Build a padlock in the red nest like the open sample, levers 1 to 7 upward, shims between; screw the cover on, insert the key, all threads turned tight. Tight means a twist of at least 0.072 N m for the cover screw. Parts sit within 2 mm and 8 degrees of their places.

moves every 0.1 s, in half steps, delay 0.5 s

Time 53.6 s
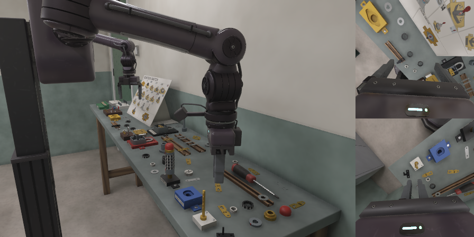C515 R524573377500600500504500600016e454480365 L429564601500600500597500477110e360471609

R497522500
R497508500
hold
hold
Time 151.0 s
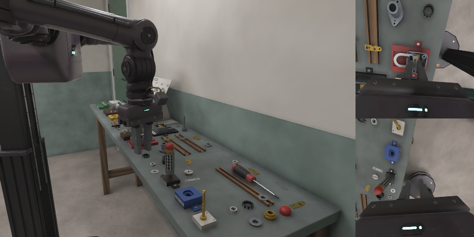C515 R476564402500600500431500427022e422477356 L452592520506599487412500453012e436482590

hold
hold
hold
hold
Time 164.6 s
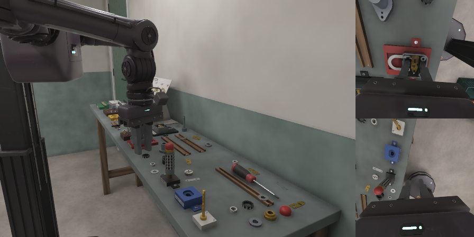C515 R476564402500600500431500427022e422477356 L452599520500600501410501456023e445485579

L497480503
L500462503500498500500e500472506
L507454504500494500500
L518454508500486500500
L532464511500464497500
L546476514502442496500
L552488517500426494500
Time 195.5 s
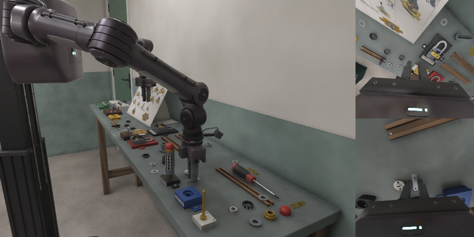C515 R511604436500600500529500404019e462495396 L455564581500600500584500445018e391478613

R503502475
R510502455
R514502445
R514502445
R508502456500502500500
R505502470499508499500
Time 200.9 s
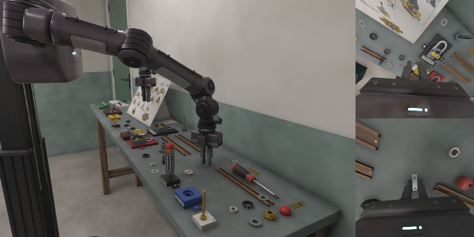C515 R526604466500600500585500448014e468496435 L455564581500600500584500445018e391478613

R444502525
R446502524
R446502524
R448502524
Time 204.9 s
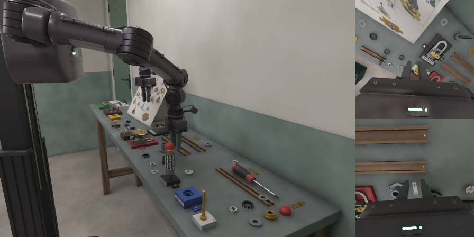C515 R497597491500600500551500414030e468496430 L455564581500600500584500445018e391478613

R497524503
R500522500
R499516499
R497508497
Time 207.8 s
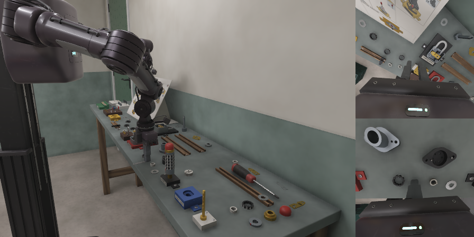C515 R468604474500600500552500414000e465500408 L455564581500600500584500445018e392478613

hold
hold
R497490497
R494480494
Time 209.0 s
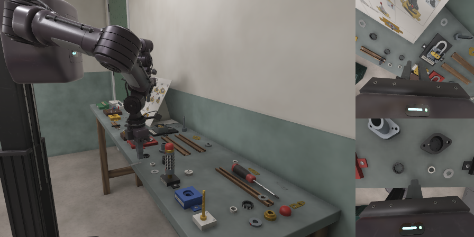C515 R461598469509600505552500414003e462498398 L455564581500600500584500445018e391478613

R493498496
hold
hold
hold
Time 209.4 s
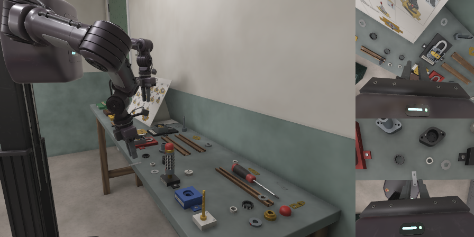C515 R456595466518598511552500414020e459496392 L455564581500600500583500445018e392477613

hold
R500500497
hold
hold
R499500499
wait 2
R497500497
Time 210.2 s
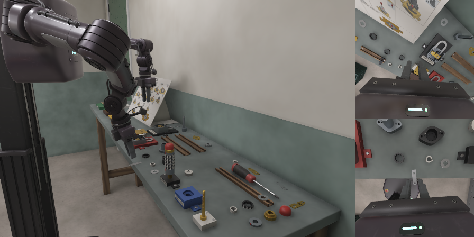C515 R455595466519597511552499414020e459496391 L455564581500600500583500445018e392477613

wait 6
R501514501
R504528504
R504532504503500500500
R503530503
R503522500
R500512500
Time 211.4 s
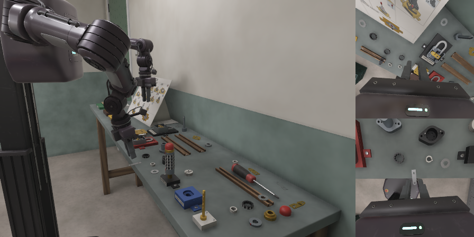C515 R456597466519597511552499414020e459497391 L455564581500600500584500445018e392477613

R499504499
R499502499
hold
hold
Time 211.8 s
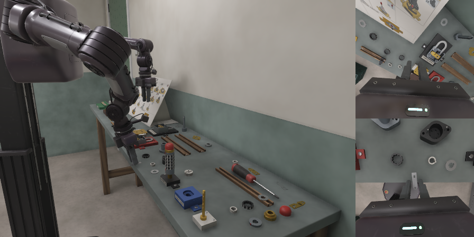C515 R457603467519597512552500414020e458500392 L455564581500600500584500445018e392477613

R499502499500500500489
hold
hold
hold
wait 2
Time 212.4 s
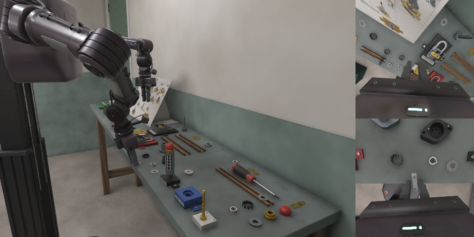C515 R457603467520597512552500414020e458501392 L455564581500600500584500445018e392477613

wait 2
R499484499
R497464500
R498454504501504501500
R498456513500512503500
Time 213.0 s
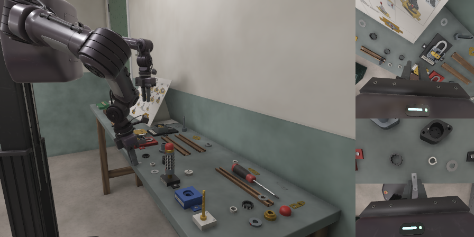C515 R457604467520597512552500414012e458501393 L455564581500600500583500445018e392477613

R498464521500532506500
R498472530500552511500
R498482532500568514500e522508567
R498488535498580513500e530488581
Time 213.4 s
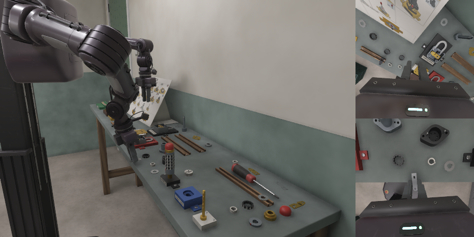C515 R457599468519597512551501414012e458499392 L455564581500600500584500445018e392477613

R498490535497584511500e533464590
R495490532497586508500e529450588
R495492530494586506500e522444593
R495492530493586504500e512454588
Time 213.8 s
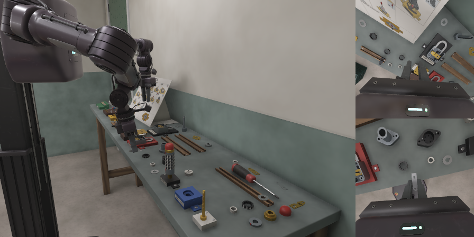C515 R457591474515599506517503401012e463499402 L455564581500600500584500445018e392477613

R496492531491586503500e504464579
R496494531492586500500e498470574
R498492532489586497500e492476576
R498490532487584495500e488476575
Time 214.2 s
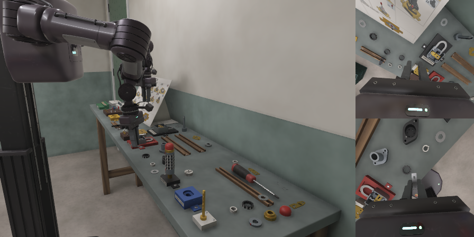C515 R456590481509600496461500408012e468492417 L455564581500600500584500445018e392477613

R498492532489576494500e485476569
R496492531489566494500e481482565 Le503500497
R496492528489554494500e483498552
R498494524492540494500e486510538
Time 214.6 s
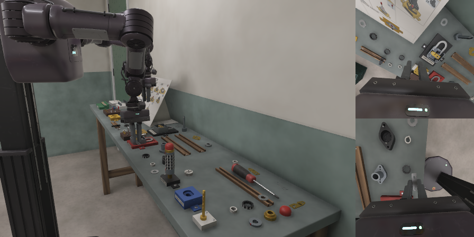C515 R456588488502599485413495451012e469483435 L455564581500600500584500445018e392477613

R498496516496526496500e492510524
R498496510497516497500
hold
hold
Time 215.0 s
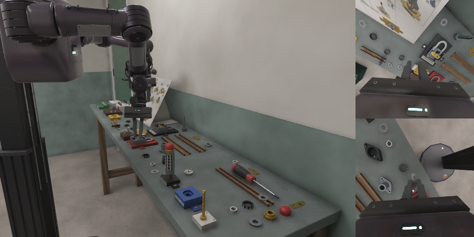C515 R456586497495597475400497509012e466479452 L455564581500600500584500445018e392477613

hold
B500499503
B501495512
B503491524
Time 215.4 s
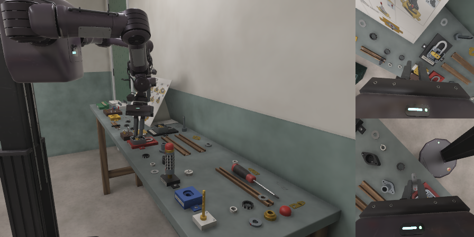C515 R456586500493596473403500523012e464480456 L455564581500600500584500445018e392477613

B505486536
B507482547
B508478556
B509476564
B510474569
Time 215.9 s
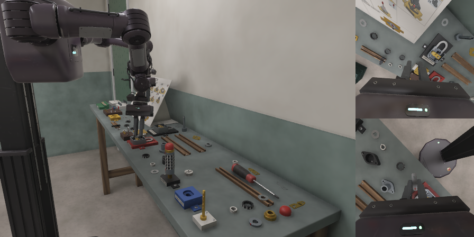C515 R456586500494596473402500521012e465480456 L454564582500600500584500446018e390477612

B511472573
B511472575
B511473574
B511473571
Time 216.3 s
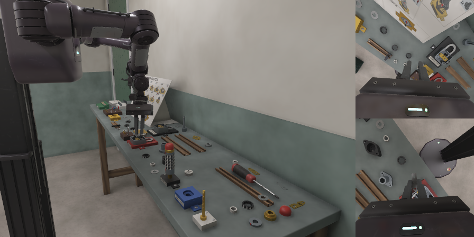C515 R456586505498596473400500508012e471480462 L443564585500600500591500458018e376477607

B510475566
B509478560
B507481551
B505484541
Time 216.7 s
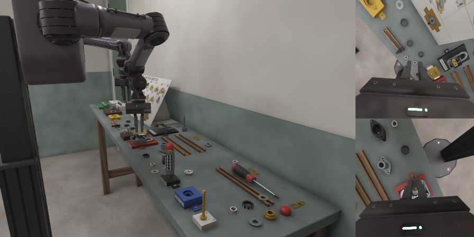C515 R455586512504596473401500485012e479480474 L425564587500600500598500480018e354477593

B504489530
B502494518
hold
hold
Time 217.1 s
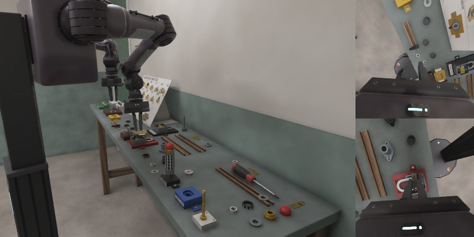C515 R453586518509596474406500465012e484480486 L408564586500600500600500500018e337477577

hold
hold
hold
R502510496
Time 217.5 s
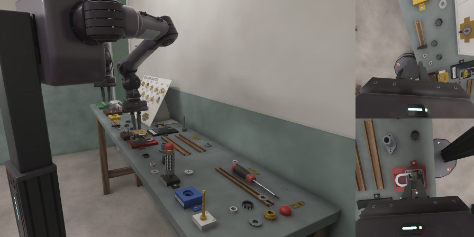C515 R451586521512596475410500456012e485480492 L399564584500600500599500510018e330477568

R502522496
R499528496500498500500
R499528496
R502522496
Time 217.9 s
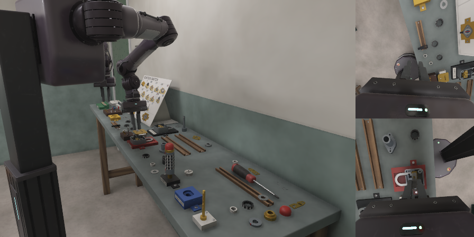C515 R451586521512596475410500456012e486480492 L399564584500600500599500510018e330477568

R502514496
hold
hold
hold
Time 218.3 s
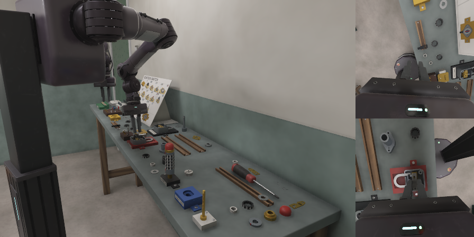C515 R451591521512596475410500455012e484484493 L399564584500600500599500510018e330477568

hold
hold
R499498499
hold
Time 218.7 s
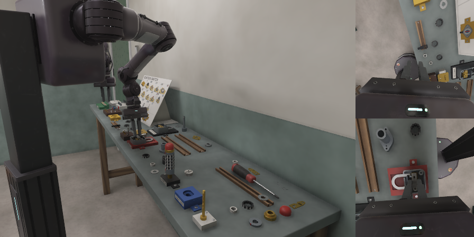C515 R452594521512596475411500455012e484485492 L399564584500600500599500510018e330477568

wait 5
R500504497500498500500
R500510497
R500510497501498499500
R500506497
hold
R500500497
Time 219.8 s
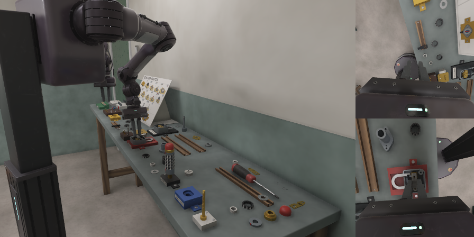C515 R451594521512596475410500455012e484485493 L399564584500600500599500510018e330477568

hold
hold
R500500497503500503500
R500502497507500504500
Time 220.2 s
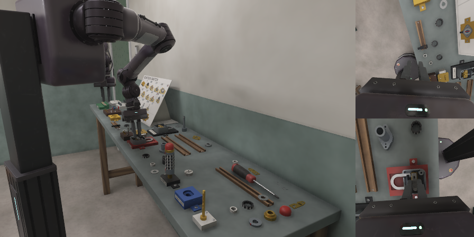C515 R451596521513596476411500454012e483486493 L399564584500600500599500510018e330477568

R502502496507500504500
R502502496504500502500
R500500497503500500500
hold
hold
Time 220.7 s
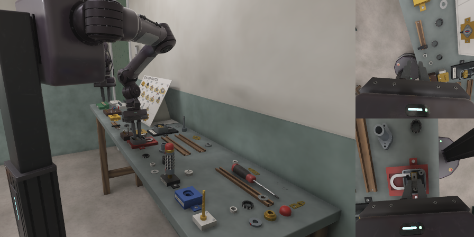C515 R451596521511597478411500454012e485486492 L399564584500600500599500510018e330477568

R500500497500500500510
R500500497500500500506
hold
hold
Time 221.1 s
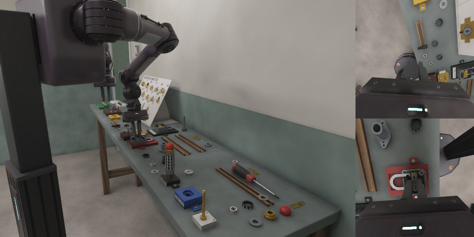C515 R451597521510598480411500454012e486486491 L399564584500600500599500510018e330477568

hold
hold
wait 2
R502480496500500500509
R504460493
